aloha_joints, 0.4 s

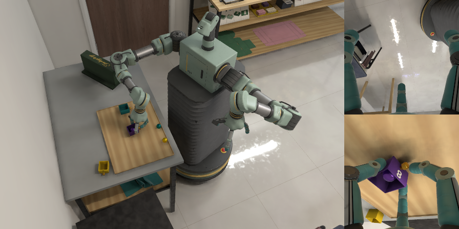R joints 87 21 -97 104 -136 103 133, 493 -59 36, 16 -6 -99, -15 98 -8, 45, tips 0 -38 147, 20 12 144, -25 18 146. L joints 148 79 -110 117 -134 161 -119, 300 428 309, 0 0 -100, 0 -100 0, 142, tips 0 82 147, 71 -41 147, -71 -41 147. Torso joints 285. Base. Camera 1040 835 1467, -42 -46 -79, -74 67 1
[2.581, 1.377, -1.922, 2.036, -2.334, 2.810, -2.075, 1.00, 0.000, 0.082, 0.147, 0.071, -0.041, 0.147, -0.071, -0.041, 0.147, 1.518, 0.359, -1.690, 1.812, -2.380, 1.799, 2.328, 0.32, 0.000, -0.038, 0.147, 0.020, 0.012, 0.144, -0.025, 0.018, 0.146, 0.285, 0.000, 0.000, 0.000]

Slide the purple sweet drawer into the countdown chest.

[2.587, 1.375, -1.924, 2.034, -2.336, 2.814, -2.077, 1.00, 0.000, 0.082, 0.147, 0.071, -0.041, 0.147, -0.071, -0.041, 0.147, 1.644, 0.591, -1.689, 2.066, -2.306, 1.821, 2.246, 0.21, 0.000, -0.030, 0.144, 0.019, 0.011, 0.144, -0.020, 0.009, 0.144, 0.284, 0.000, 0.000, 0.000]
